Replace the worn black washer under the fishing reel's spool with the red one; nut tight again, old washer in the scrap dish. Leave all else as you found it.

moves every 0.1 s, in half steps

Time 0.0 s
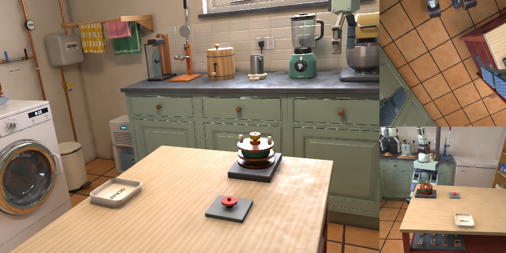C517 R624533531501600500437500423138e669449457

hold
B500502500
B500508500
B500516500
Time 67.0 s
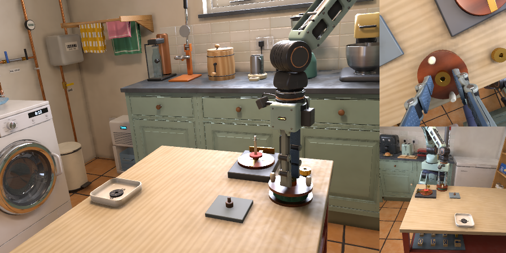C517 R554592437500600500559500580042e620467455

R500504500
hold
R500500500500500500480
hold
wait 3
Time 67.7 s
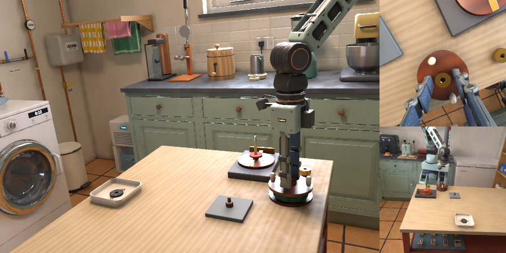C517 R554593437500600500559500580042e620468455

hold
hold
hold
hold
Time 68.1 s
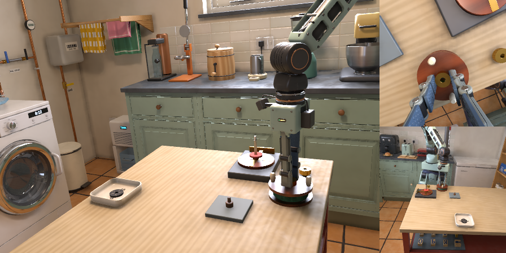C517 R554593437500600500559500580029e620468455

hold
R502492499500500500504
R502482499
R500474500
R498466501
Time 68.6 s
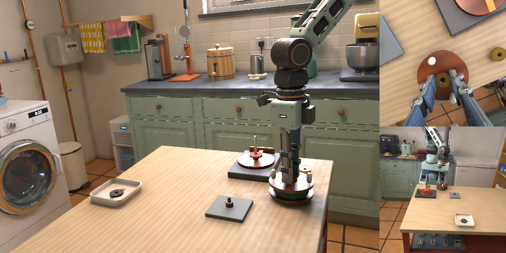C517 R554590437500600500559500580029e622466454

R499450503
R500434504
R496416514
R492410526
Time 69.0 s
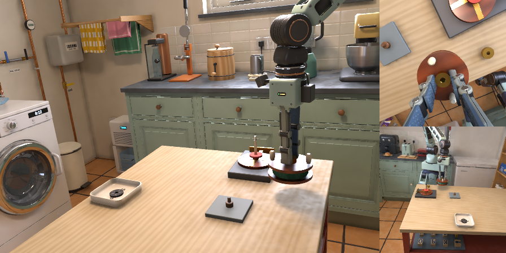C517 R554576438500600500559500580029e629461452

R487420545
R481436567
R477464583
R473488592
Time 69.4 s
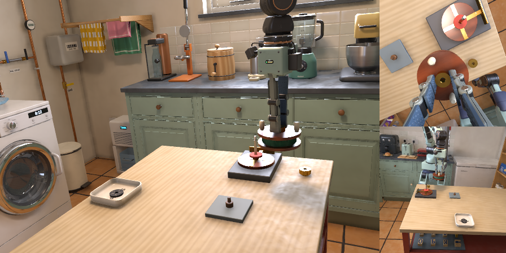C517 R550562451500600500560500580029e632461454

R472500595
R472500595
R474502591
R477508583
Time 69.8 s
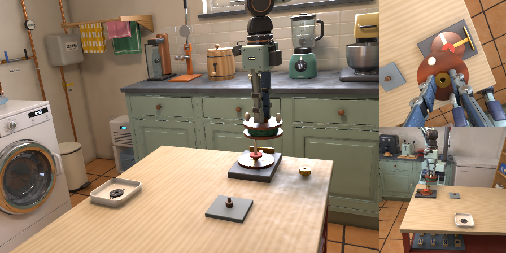C517 R544562472501600500559500580029e628468463

R483516558
R490522531e492522523
R496514509e498512513
R499504503e502502503
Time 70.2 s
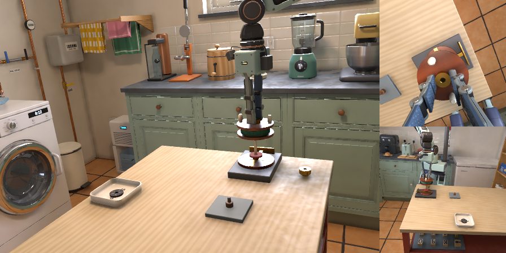C517 R541566480500600500559500580029e625474468

Re502498499
hold
R500500500
R500502500
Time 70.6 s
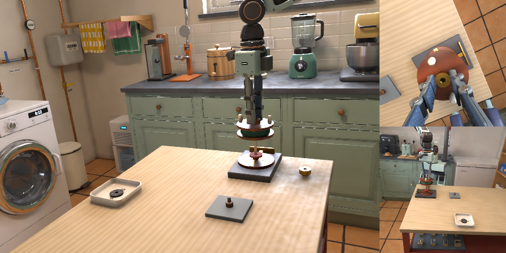C517 R541566480500600500559500580029e625473468

R498504501
R498508501
R500510500
R502510499
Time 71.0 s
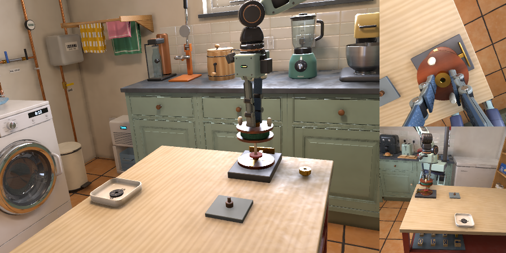C517 R541568480500600500559500580029e625474468

R500508500
R500504500
hold
hold
hold
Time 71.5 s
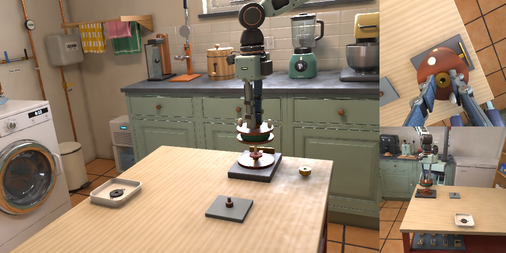C517 R541569480500600500559500580029e624474469

R500512500
R500526500
R500536500
R500536500
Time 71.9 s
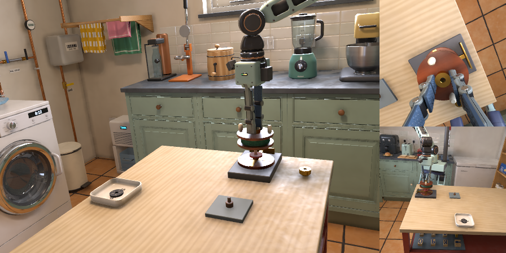C517 R541574480500600500559500580029e623476470

R500532500
R500528500
R500520500
R500512500
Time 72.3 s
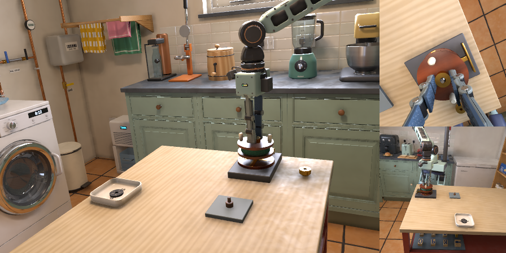C517 R541581481500600500559500580029e622478471

R500504500
R500502500500500500513
R500502500
hold
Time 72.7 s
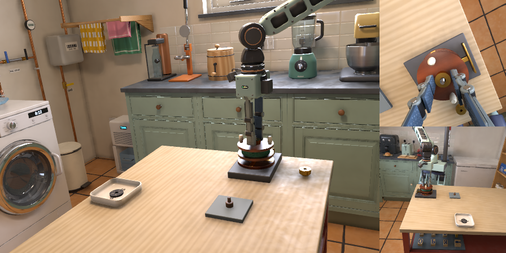C517 R541582481500600500559500580039e622479471

hold
hold
hold
R500488500
R500478500
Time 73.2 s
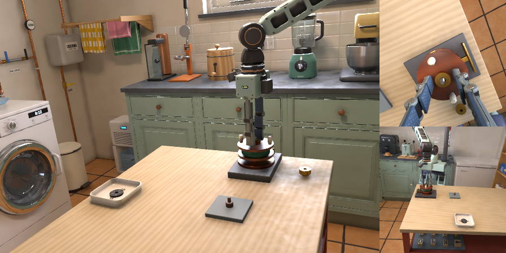C517 R541581481500600500559500580042e622478471

R500470500
R503468498
R521468488500498500500
R540470477500494500500
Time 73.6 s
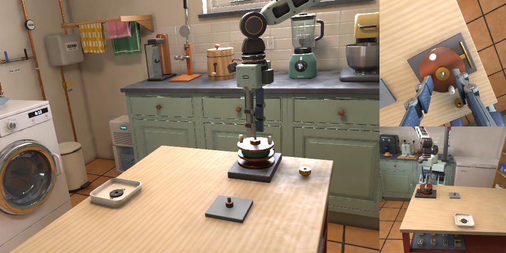C517 R543574479500600500559500581042e625474469

R562480467500492500500
R574492457500490500500
R582500455499490498500
R579506457499490498500
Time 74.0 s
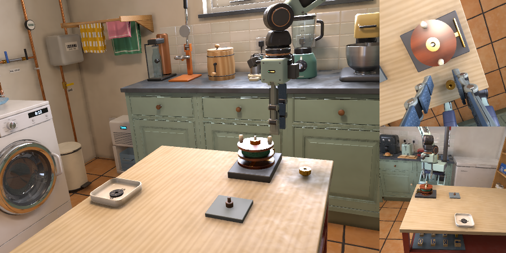C517 R558572471500600501553500585042e637464463

R570528462499490498500
R559552466499492498500
R538570478
R521572488
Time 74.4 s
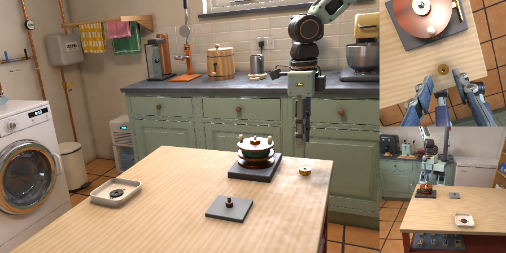C517 R571582464500600500549500587042e642460460

R509560495
R502542499
R500522500
R500506500
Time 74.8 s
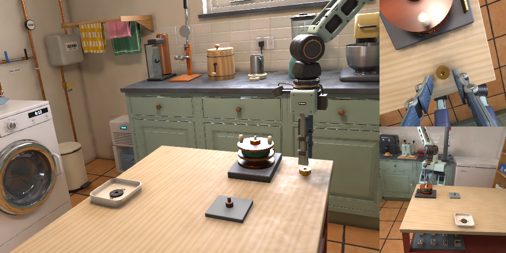C517 R572591463501600500548500587042e638464464

hold
hold
R498520501
R498538501
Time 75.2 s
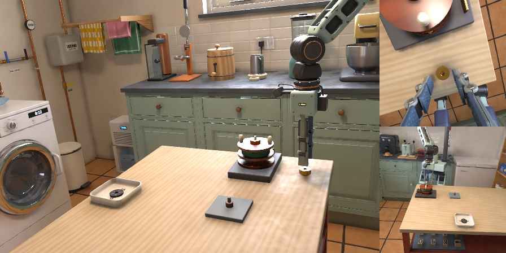C517 R572593463500600500549500587042e637465464

R498540501
R500528500
R500516500
hold
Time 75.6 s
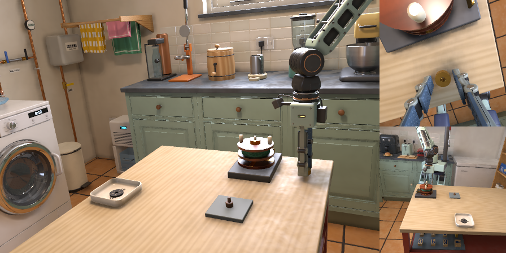C517 R572600463501600500548500587042e634468467

hold
R502500499500500500481
hold
hold
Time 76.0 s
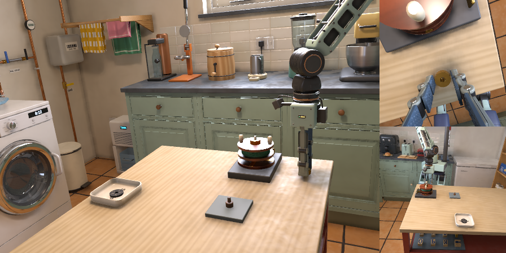C517 R572600463500600500548500587029e634468467

hold
hold
hold
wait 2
R500490500
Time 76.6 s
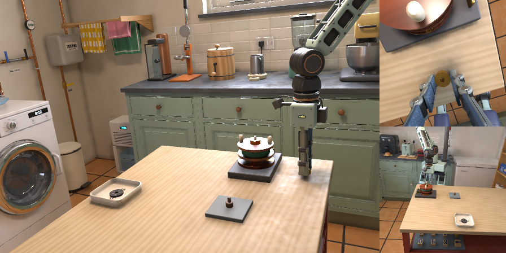C517 R572600463501600500548500587028e634468467

R500482500
R500474500
R498468501
R498450501
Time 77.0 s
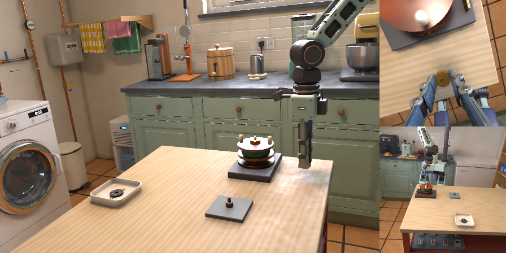C517 R572593463501600500548500587028e637465465

R497432502
R490416506
R479410512500498500500
R458422524500492500500
